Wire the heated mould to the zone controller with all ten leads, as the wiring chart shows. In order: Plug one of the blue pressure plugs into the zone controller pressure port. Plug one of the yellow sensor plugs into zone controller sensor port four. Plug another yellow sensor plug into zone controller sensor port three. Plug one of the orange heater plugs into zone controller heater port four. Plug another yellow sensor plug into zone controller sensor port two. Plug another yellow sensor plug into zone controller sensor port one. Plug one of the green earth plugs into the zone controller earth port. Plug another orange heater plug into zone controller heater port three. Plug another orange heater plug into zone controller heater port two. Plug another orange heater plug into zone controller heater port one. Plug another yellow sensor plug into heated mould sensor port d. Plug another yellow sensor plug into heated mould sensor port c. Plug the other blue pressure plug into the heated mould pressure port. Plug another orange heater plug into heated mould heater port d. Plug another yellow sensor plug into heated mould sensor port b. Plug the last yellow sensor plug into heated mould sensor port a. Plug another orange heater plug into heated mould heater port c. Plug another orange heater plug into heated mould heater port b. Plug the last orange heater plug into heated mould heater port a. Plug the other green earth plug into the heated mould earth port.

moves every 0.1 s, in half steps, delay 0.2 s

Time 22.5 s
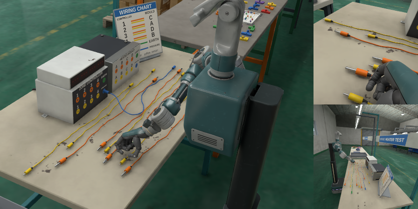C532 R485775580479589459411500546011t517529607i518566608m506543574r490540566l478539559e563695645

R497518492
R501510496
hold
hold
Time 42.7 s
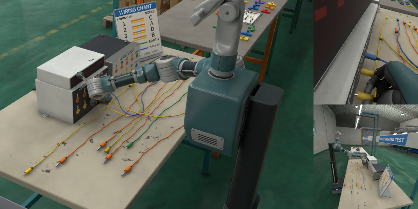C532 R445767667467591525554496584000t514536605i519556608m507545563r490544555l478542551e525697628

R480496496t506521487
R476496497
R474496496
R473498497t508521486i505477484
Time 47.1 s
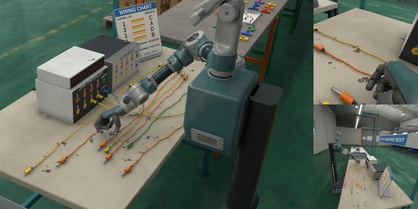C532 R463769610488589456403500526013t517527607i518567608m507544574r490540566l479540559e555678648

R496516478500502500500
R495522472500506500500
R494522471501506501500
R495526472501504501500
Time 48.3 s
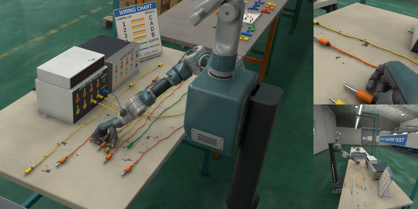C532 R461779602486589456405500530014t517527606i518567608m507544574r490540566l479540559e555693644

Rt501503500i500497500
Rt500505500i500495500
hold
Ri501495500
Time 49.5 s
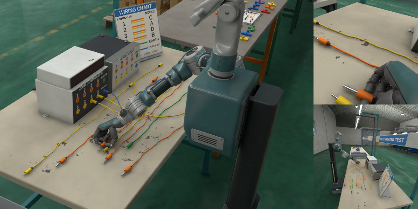C532 R461779602486589456405500530003t518533605i519558607m507544572r490540563l479540557e555693644

R501464501501502501500t500507497i501492496m500500497l501501498
R502438513500520500500t500505498i500493497m500500497r500500497l501501498e526476513
R506422524500538497500m500500497r500500497l500500498
R508424542500548497500t501506497i502492496m500500497l500500498
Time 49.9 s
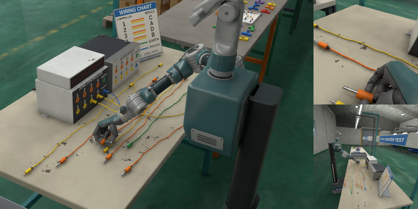C532 R461772603484589457407500536003t518534606i518559608m507544568r490540560l479541555e558690646

R508436555498552496500t501508497i502490495m500500497r500501498l500500498
R507448565497552497500t501509496i502489494m500500497l500501498
R509458572497552497500t501510495i502488493m500501498r499501498
R510466576500554497500t501509496i502489494r499501499e514486505
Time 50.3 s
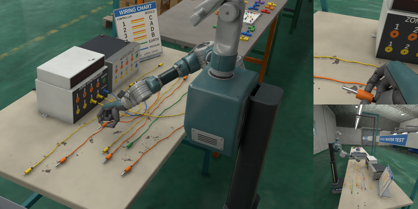C532 R462758615471589465427503568003t518534606i518559608m507544564r491541558l479541552e566687647

R509472577500554497500t501508497i502490495m500501499r499501499l500501499e504486504
R508476579498552496500t501509496i502489494r500502499
R508480582498552496500t501508497i502490495
R511482582500554497500t500505497i501493496
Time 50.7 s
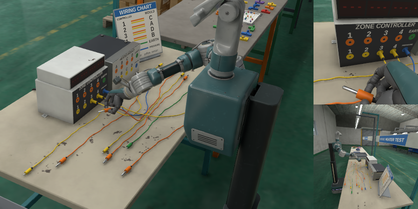C532 R464751633461589477459506591003t518534606i518559608m507545563r490542556l478542551e569685648

R509482580500554497500t501506497i502492496
R508482579498554496500
R506482580498554496500e474496499
R505484582500552497500t500507497i501491495e467494498
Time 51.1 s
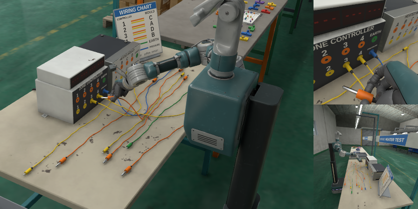C532 R466748651457590492498508600003t518534606i519559609m507545563r490543556l478542551e566685648

R502490579500552497500t500506498i500492496
R490506569500546497500i501492496
R479520554500536497500t501507497i502491495
R476526533501520499500t501509496i502490494
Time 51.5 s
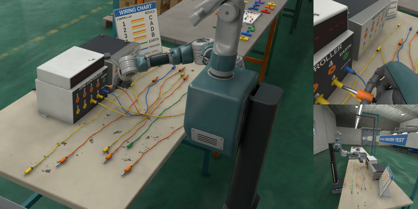C532 R465746669458591507535509593004t517533606i518559609m507545563r490543556l478542551e558685647

R482522514t501510495i502488493
R493512505t501509496i502490495
R500502500500500500500t501506497i502493496
hold
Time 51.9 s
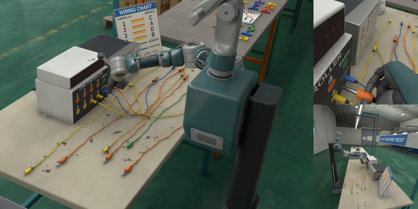C532 R461751674460591511544508590003t517534606i518559608m507545563r490543556l478542551e552688645

hold
R494500498502498504500
R489504498503496505500
R487506499503496505500
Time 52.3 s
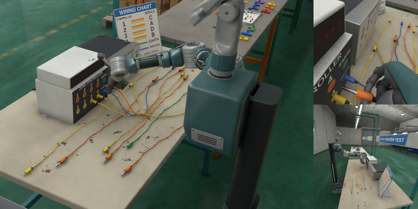C532 R461751674459591511543508590003t518534606i519559608m507545563r490543556l478542551e552688645

R486504501502498507500
R487502502
R490500502501500501500
R490498502
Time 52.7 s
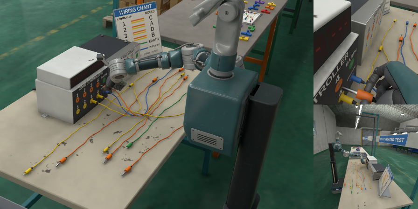C532 R458752675455589511541509591003t518534606i519559608m507545563r490543556l478542551e550689644

R490498502
hold
hold
hold
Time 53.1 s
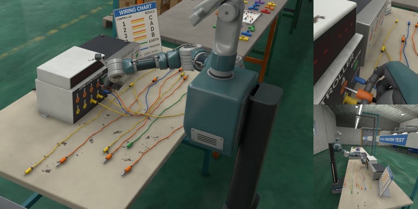C532 R456753676455589512541509591003t518534606i519559608m507545563r490543556l478542551e548690643

hold
R499498499t501509496i501489494l500499500
R496498499t501511495i501488493
R489498501i502487493
R486498504
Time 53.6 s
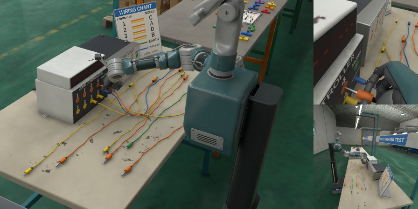C532 R455753676455589512541509591003t518534606i519559608m507545563r490543556l478542551e548690643

R486498504e483496495
R482496503t502514493i500485491
R475494502t503516492i500483489
R470494500t504518491i501481488
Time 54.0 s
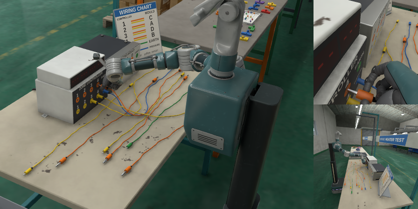C532 R454753678456589512542508590003t517534605i522559609m507545563r490543556l478541551e545689642

R466496499t505520489i502479486
R470496498t505522487i505477484
R466496499t505522487i506476483
R463498499
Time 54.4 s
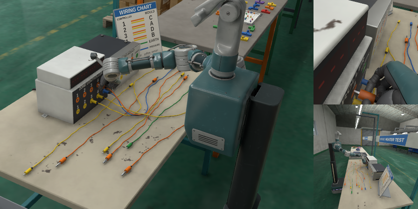C532 R451753678456589513542508590002t516535604i518559608m507545563r490543556l478541551e542690640

R471496496
R477496496
R484498500
R492498503
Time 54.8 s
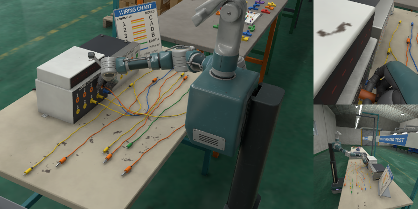C532 R449752679456589513543508590001t515536604i518559608m507545563r490543556l478541551e539690639

R493498502
hold
hold
R496498496t504517491i504481488
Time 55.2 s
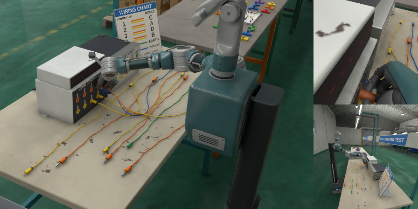C532 R449752679455589512542509590002t516535604i518559608m507545563r490543556l478541551e540690640

R501498493t501506498i501493497
R502498494t500499500i500499500
R504496493i500501500
R508484488t500498500
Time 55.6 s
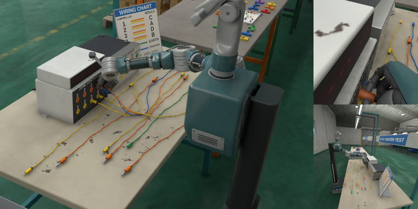C532 R449752679455588512541509591002t516535605i518560608m507545563r490543556l478541551e542690641

R514468481500496500500t500497500i500501499
R524460455501480501500t500495500i500503498m500499502r500499501l500499501e547476523
R531464423503462503500t501496501i500503498m500499506r500499502
R531484410504450501500i500503499m500498507r500498506l501498505
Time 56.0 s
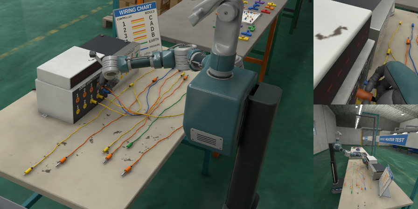C532 R451748677455589511539509592007t516532605i518564609m507545563r490543556l478541551e547687644

R527504406503446500500t501499501i500501500m500499507r500499504l501499504
R524514406503446500500m500500506r500498504
R523516405501446501500i500499500r500498503l500500502
R524514404501444501500r500499503e544492507
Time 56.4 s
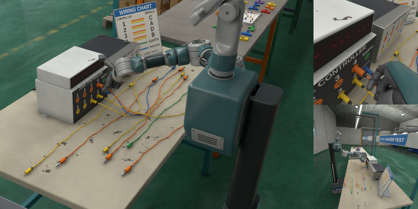C532 R457746657453588496503506600011t517529606i518566607m507543571r490541561l478539555e561686647

R524512404501444501500l500500502e537490506
R523514405503446500500r500500502e529492504
R521518407504446501500r500500502l501500502
R520522408503446503500
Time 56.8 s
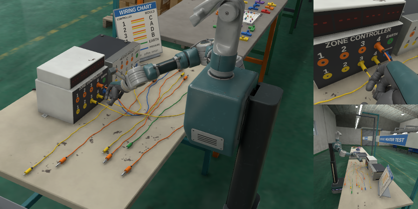C532 R462750637457588479463504593011t517529606i518566607m507543574r490540564l478539557e569684648

R520528408501446501500r500501501
R519536412501446501500l500500501
R516544415501448501500
R510552429501454501500
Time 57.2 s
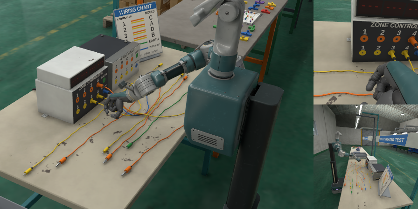C532 R466756617468589467429501571011t517529606i518566607m507543574r490540566l479539559e571686648

R502552443501464501500
R498544463501480501500e476516494
R497530476
R498514487
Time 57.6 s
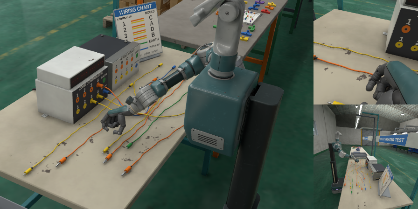C532 R468767603479589460411500546011t517529606i518566607m507543574r490540566l479539559e566690647

R501504496
hold
hold
R495510488
